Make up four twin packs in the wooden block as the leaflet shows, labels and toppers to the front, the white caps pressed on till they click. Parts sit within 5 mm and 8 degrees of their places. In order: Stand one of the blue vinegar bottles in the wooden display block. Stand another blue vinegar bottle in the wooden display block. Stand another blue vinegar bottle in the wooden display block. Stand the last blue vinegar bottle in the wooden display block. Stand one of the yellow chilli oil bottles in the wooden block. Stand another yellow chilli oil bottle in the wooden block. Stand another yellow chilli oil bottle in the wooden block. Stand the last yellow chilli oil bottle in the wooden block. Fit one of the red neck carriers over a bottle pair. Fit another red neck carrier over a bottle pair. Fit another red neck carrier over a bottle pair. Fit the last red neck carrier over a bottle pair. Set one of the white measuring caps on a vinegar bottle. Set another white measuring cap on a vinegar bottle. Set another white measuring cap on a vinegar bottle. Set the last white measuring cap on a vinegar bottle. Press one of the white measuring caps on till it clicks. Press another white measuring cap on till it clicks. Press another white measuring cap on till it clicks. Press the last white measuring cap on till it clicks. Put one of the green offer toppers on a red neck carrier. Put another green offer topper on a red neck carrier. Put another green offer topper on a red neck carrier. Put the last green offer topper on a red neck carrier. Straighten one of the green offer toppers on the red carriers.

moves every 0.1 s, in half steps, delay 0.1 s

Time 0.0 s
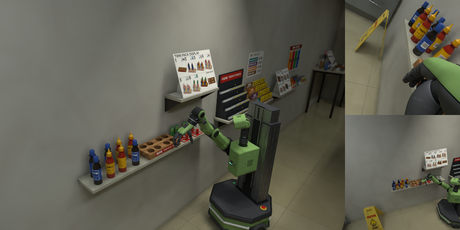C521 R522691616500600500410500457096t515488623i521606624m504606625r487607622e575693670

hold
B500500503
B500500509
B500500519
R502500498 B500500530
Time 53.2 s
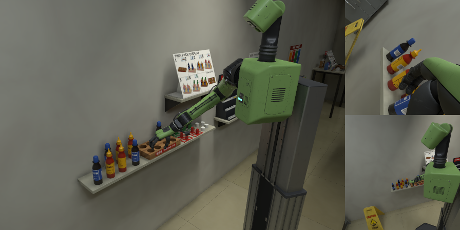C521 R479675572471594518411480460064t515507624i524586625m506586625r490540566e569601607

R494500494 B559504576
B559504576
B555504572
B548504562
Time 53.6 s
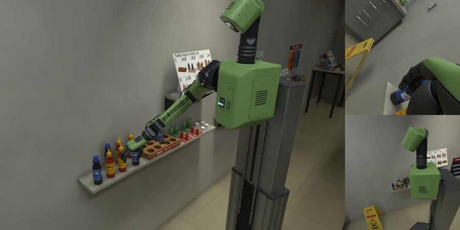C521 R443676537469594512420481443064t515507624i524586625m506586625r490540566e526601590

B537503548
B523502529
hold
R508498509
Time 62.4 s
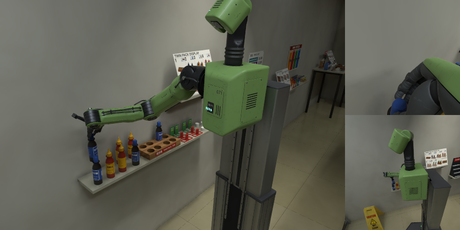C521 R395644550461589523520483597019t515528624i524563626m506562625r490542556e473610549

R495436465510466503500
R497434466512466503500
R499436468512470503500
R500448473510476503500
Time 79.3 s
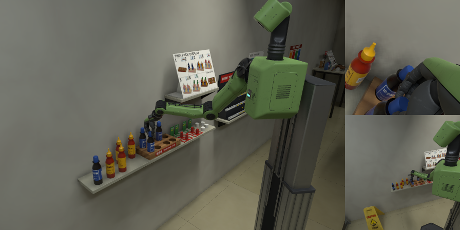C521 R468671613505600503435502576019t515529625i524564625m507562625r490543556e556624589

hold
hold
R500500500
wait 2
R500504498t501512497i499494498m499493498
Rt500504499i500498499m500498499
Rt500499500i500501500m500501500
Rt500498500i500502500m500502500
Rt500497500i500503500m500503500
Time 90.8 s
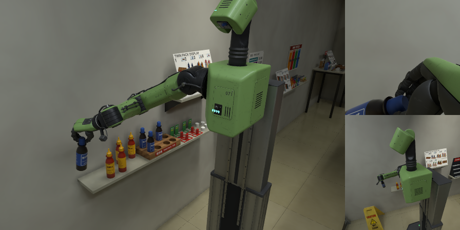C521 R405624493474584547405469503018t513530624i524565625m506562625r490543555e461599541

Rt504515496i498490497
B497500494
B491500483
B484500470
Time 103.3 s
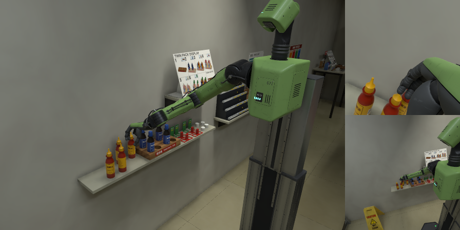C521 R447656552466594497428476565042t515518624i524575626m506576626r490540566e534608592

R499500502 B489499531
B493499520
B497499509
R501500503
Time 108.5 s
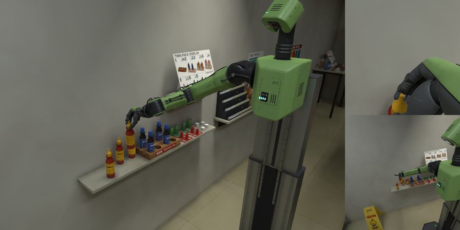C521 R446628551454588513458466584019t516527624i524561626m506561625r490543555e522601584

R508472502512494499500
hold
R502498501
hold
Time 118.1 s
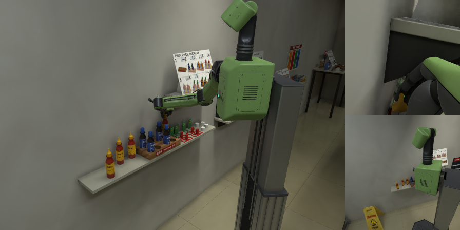C521 R490660663485587546572478566018t516527624i523560625m506561625r490543555e550610611

R499498498
hold
hold
hold
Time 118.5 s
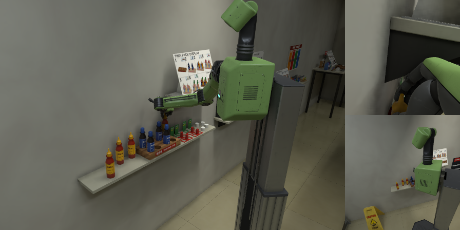C521 R489660663484587547572478566018t516527624i523560625m506561625r490543555e550610611

hold
hold
hold
R499508504498498501500
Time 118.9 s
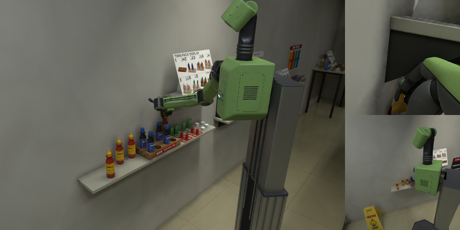C521 R489660663484587547572478566018t516527624i523560625m506561625r490543555e550610611

R497516511
R498522509497498503500
R503522503
R506524498499500504500t499516495
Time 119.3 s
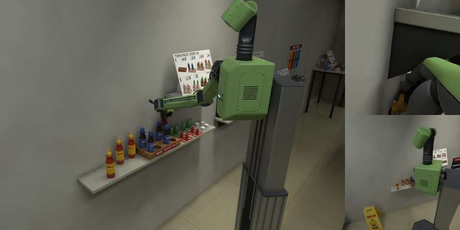C521 R489664665482588545571480567018t516527624i523560625m506561625r490543555e550611610

R506524498500500506500
R505524497497500505500
R503522495497500503500
R499514496
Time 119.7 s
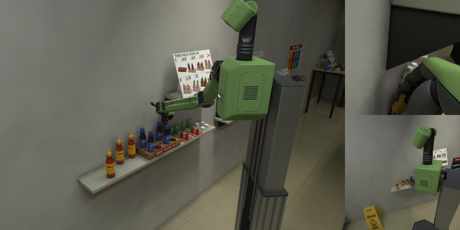C521 R490669665480588544572483567018t515527624i523560625m506562625r490543555e551613609

hold
hold
hold
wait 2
R500502500t501508498i500498499m500494497
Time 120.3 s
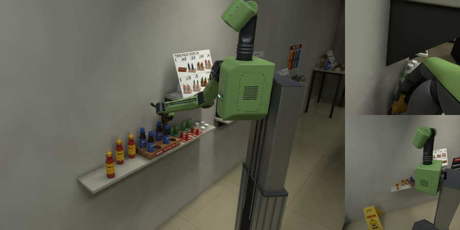C521 R490671664479588543572484567018t514527624i523559625m506562625r490543555e551613609

R500504500t501500500i500499500m500499500
Rt500499500i500502500m500502500
Rt499498500i500503500m500503500
Rt499497500i500505500m500504500
R500500500t500493500i500512500m500509500r500499503
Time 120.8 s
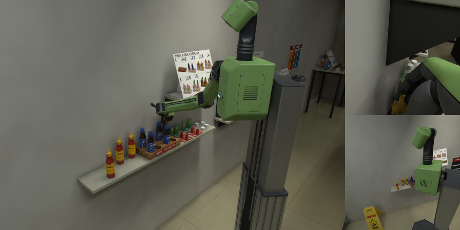C521 R490671664479588543572484568022t515525624i524561625m506563625r490543555e551614608

R505488488502500499500t500490500i500513500m500510500r500499505
R508472477506502498500t501494500i500509500r500499505
R506456467506506498500t501500500r500499506
R500446461506512500500r500499505
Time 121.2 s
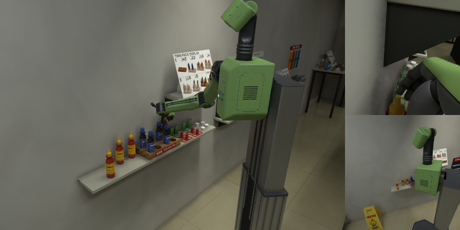C521 R491669662480587545572483567042t514516624i524574625m506573625r490542560e552613609

R478450456500514506500r500499505
R457460456494516510500t500501500
R452472461491514511500
R461482469492508508500
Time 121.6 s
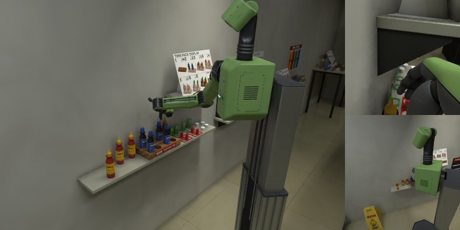C521 R487659654481586547579485560040t515519624i524574625m506574625r490540565e548613608

R479492483495504505500
hold
hold
hold
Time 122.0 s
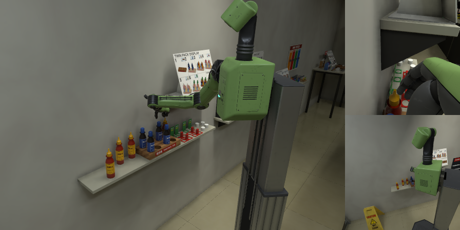C521 R482656649479587544582491557040t515519624i524574625m506574625r490540566e544614606

hold
hold
B500500504
B499500515
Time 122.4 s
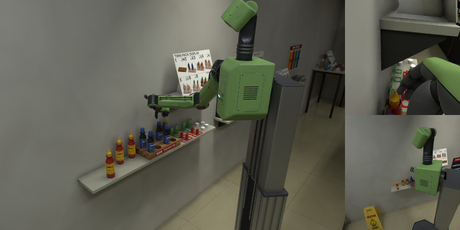C521 R482656649479587544582491557040t515519624i524574625m506574625r490540566e544614606

B497500532
R497498497 B495500548
B494500560
B493500567
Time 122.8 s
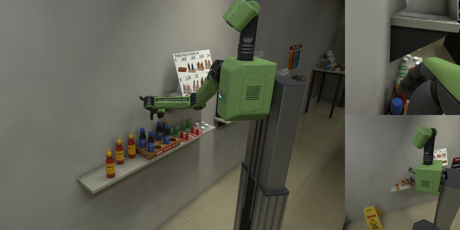C521 R471656641475587542577491563040t515519624i524574625m506574625r490540566e537614603

B493500571
B493500571
R500500498 B494500567
B495500558
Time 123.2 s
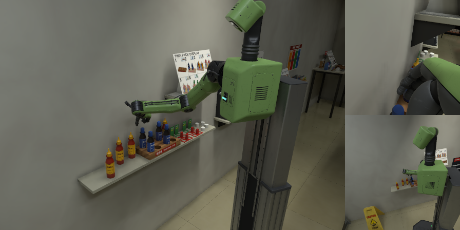C521 R449656616467587536563491577040t515519624i524574625m506574625r490540566e521614592

B496500546
R500500502 B497500531
B499500514
R501500504
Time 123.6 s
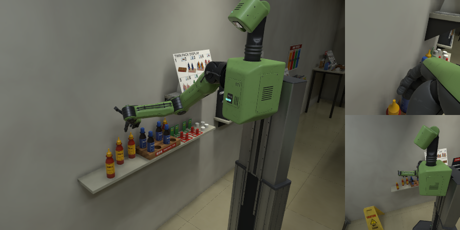C521 R436656596463587532551491585040t515519624i524574625m506574625r490540566e511614583

hold
hold
hold
hold
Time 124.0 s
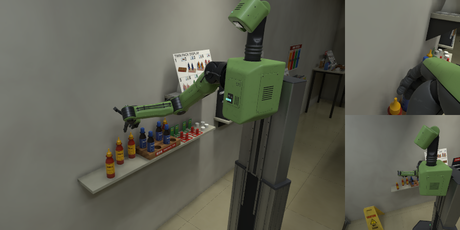C521 R436656596463587532551491586040t515519624i524574625m506574625r490540566e510614582

R487510492495502495500
R474520484487504490500
R460530475480504485500
R454532470477504482500
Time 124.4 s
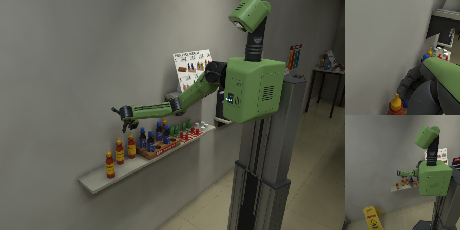C521 R434658595466590528552493585040t515519624i524574625m506574625r490540566e507615579

R456532474476502484500
R462528484480500487500
R472522497487500494500
R481516505492500499500
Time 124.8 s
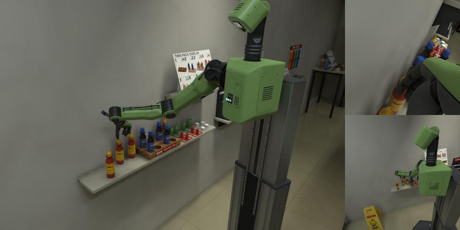C521 R425665589478596514553500585040t515519624i524574625m506574625r490540566e496613567

R491508507496500499500
hold
hold
hold
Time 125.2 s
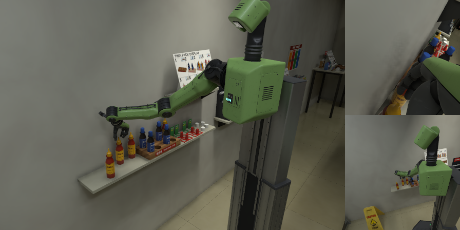C521 R423667590479597510553503585040t515519624i524574625m506574625r490540566e493611564

R500500500
R500502500t500504500i500496500m500496500
R498518502498498502500t500505500i500495500
R496532501t500505500i500495500m500496500
R496534501496498501500t500504500i500495500m500496500
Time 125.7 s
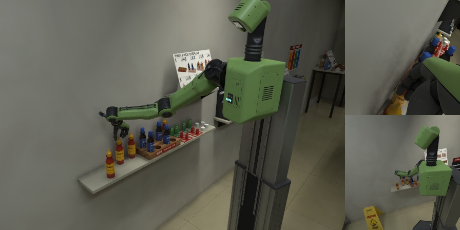C521 R423669590478597509553504585035t515522624i524571625m506572625r490540566e493611564

R498524502t500504500i500495500m500496500
R498512500t500504500i500495500m500496500
Rt500504500i500495500m500496500
Rt500505500i500495500m500496500
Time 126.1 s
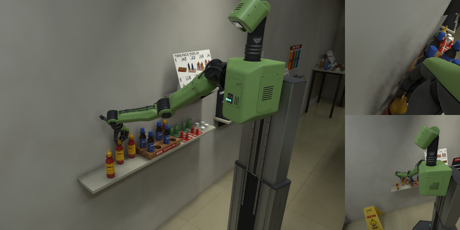C521 R422674590478597507552506585025t515527624i524566625m506567625r490540566e492611562

Rt499500500i499500500m500496500
Rm500498500
R500502500500500500500t500507498i499496499m500498499
Rt501514496i499492498m500497498r500500497
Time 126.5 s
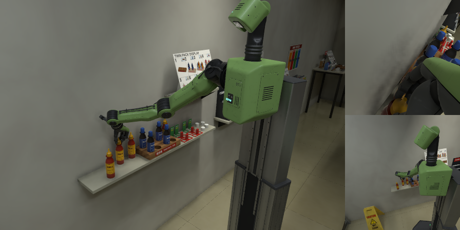C521 R422674590477597507552506585023t515527625i523565626m506564625r490540566e492611562

R500496498m500496498
R497480493r500500497
R492460489500498500500t502511497r500500497
R486434477500490498500t502512497m500495498r500500497
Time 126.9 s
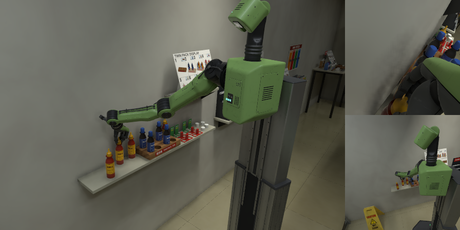C521 R422673590478597507552506585020t514529624i523564626m506564625r490540563e492611562

R482416465501480496500i499492498
R480408460501470496500t502514497i499491498m500494498r500500497
R478410460500464498500t502516496i499490497m500493498
R480414462502460498500r500501497
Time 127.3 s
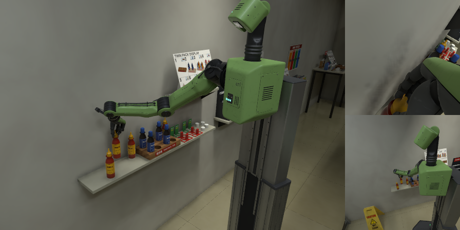C521 R418657584479598504540505591020t515529624i524563626m506564625r490540560e492610564

R482416465502460498500
R483418469504460501500t503516495m499493497
R481420468506462503500i498491497r500501499
R485424469506462503500
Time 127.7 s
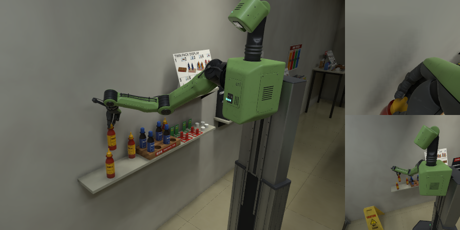C521 R414640576479598500513502599019t515529624i524563626m506564625r490541557e492608567

R486428471508464503500
R489440478508470503500
R493454483506478503500r499501499
R496474489
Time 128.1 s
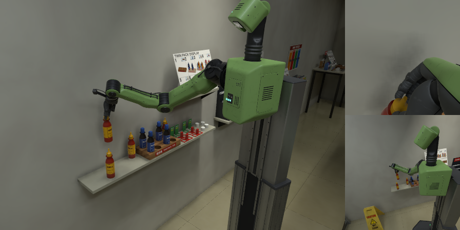C521 R411625571477597500487497599019t516529624i524563626m506564625r490542556e491606569

R499490496
R500498500500500502500
hold
hold
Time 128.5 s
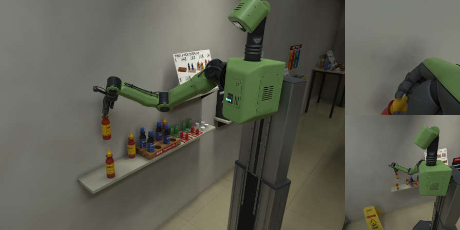C521 R410622569476597500483496598019t516529624i524563626m506564625r489543555e491605570

R502498498500500500500
hold
B496500498
B486500491
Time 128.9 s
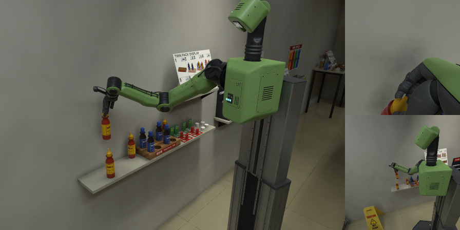C521 R411622569475597500483496598019t516529624i524563626m506564625r489543555e491605570

B470501481
B456501471
R515492510 B446502465
R511492507 B441502463
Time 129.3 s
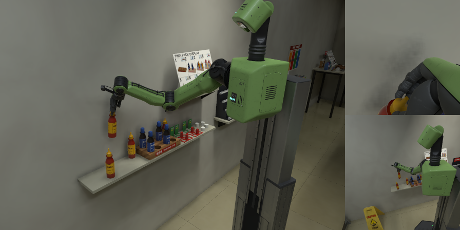C521 R422623582476597501487496599019t516530624i524564626m506564625r489543555e504605579

B441502463
B447502468
B457501473
B471501482
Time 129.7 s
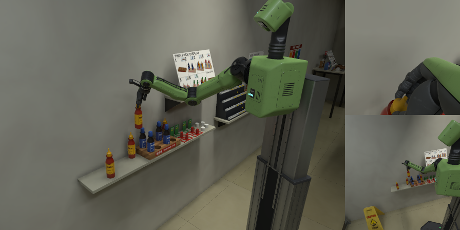C521 R454622611476597503498496600019t516530624i524564626m506563625r489543555e533605599

R496500494t501515496i498489497m500494498 B487500492
hold
hold
hold
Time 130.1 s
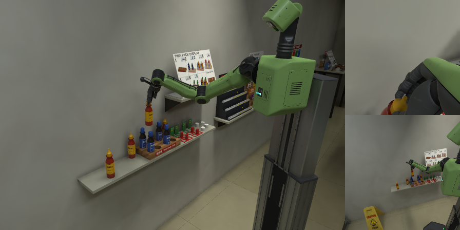C521 R465622619475597504501496600019t515529624i523563626m506563625r489543555e543605604

hold
hold
hold
hold
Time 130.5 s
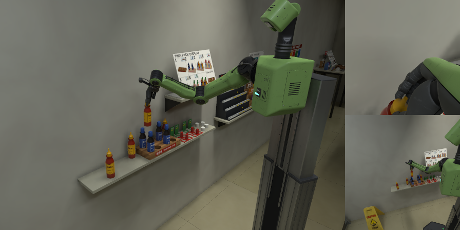C521 R464622619476597504501496600019t515529624i523563626m506563625r489543555e543605604

hold
R500508508498506498500
R504520520496514496500
R509538530494522494500
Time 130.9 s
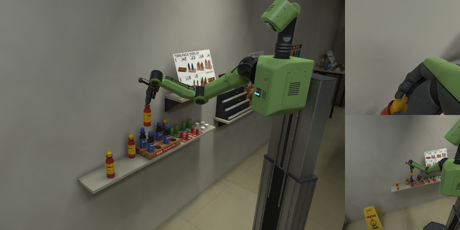C521 R464623619477597504502496600019t515529624i523563626m506563625r489543555e543605604

R511556536494524492500
R509572540498518494500
R507582538
R503586538502500500500
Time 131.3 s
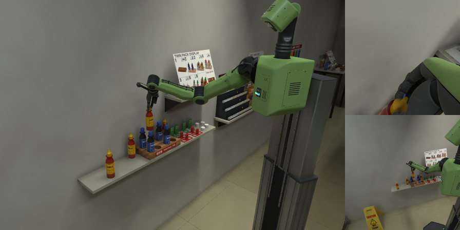C521 R465634626482598504517500599019t515529624i523563626m506563625r489543555e542606603

R501584536
R497578530498498502500
R493572524498498504500
R492556514498500506500
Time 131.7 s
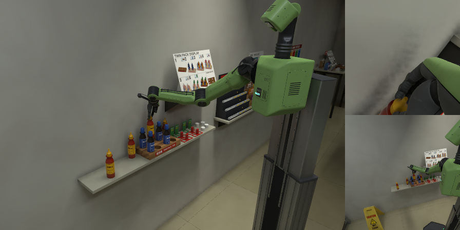C521 R465652634482598503517500599019t515529624i523563626m506563625r489543555e545609602

R494540506498500506500
R498520502
hold
hold
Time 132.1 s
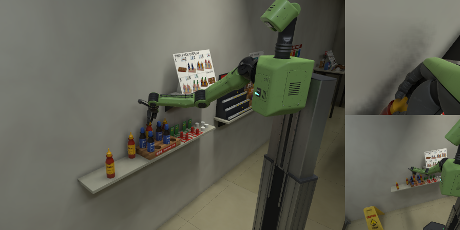C521 R464662636478598501516502599019t515529624i523563626m506563625r489543555e545610601

hold
R500496498500500500500
R500498498
R502508500
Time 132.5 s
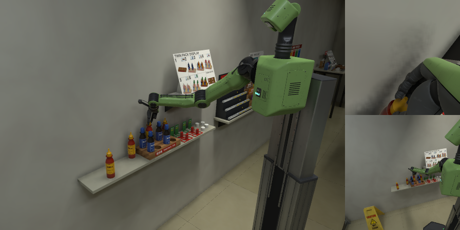C521 R464662636478598502516502599019t515529624i523563626m506563625r489543555e545610601

R506520504
R506526504
R502528504498498500500
R500528500496498502500
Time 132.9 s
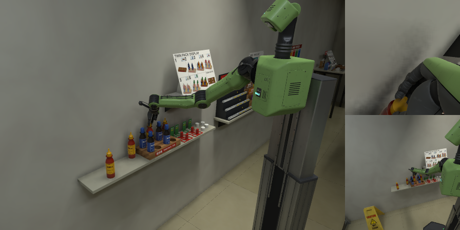C521 R465666637478598501516502599019t515529624i523563626m506563625r489543555e545611600

R498526498
R500516498
hold
hold
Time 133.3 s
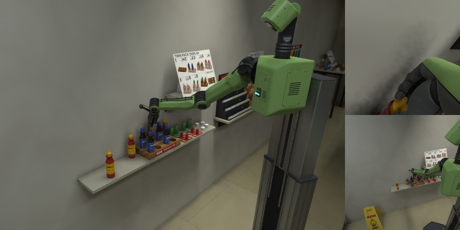C521 R464671637477597499515504599019t515529624i523563626m506563625r489543555e544611599

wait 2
R500500500t501508498i499495498m500497499
R500502500t499500500i500499500m500499500
Rt500498500i500502500m500502500
Rt500498500i500503500m500503500
Rt500497500i500504500m500505500
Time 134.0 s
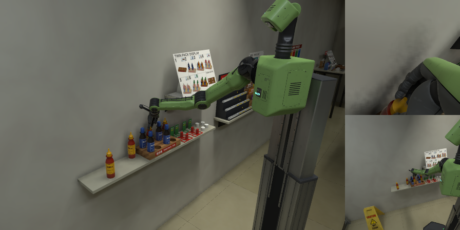C521 R464671637477597499515505599023t515527625i523565626m506564625r489543555e544611599

R502498500t500493500i500509500m500508500r500499503
R508480498504502498500t500492499i500509499m500508500r500499505
R514460498506504496500t500495499
R526448491506512492500t500498500i500502500r501499505
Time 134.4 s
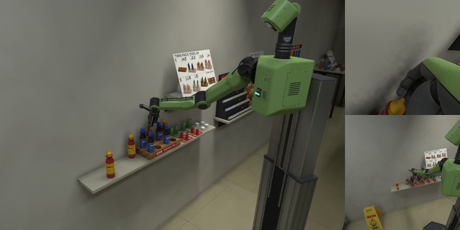C521 R465669637478598501516503599038t515520624i523573625m506573625r489542559e545612599

R534448485504520490500m501501500r501499505
R536454481500526488500
R532462479496530488500r500499503
R526472481496528488500r500499502
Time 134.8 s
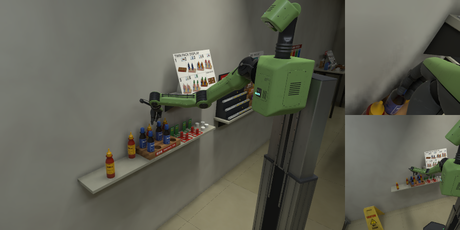C521 R472659634485599505531500595040t515519625i523574626m507574625r490541564e546611602

R520480486496520490500
R512488492498510494500
hold
hold
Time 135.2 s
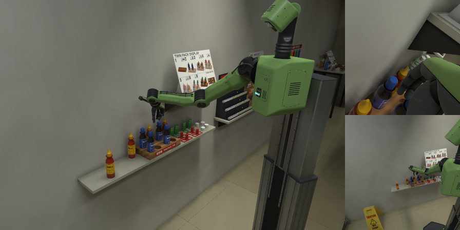C521 R476655631491600504542500591040t515519625i523574626m507574625r490540566e544610600

hold
hold
B501500501
B509500506
B524500514
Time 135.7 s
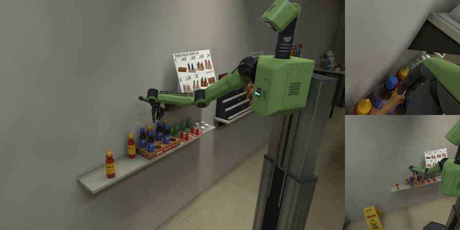C521 R476655631491600504542500591040t515519625i523574626m507574625r490540566e544610600

B540501524
R488504492 B549501530
B549501530
B540501524
